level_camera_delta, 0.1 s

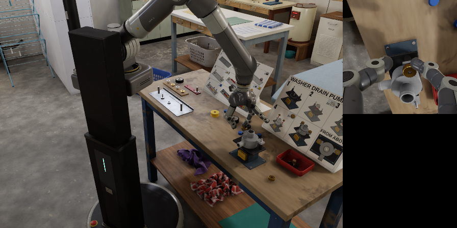R 289 722 1106, 0 100 0, 96 0 29, 29, tips 0 -24 175, 30 122 159, 0 28 179, -30 122 159. Base. Camera 866, -1 51 86, 100 2 0

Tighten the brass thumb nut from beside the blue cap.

R506500485500500501501t500496501i500503497m500497500r500503497 B500500500
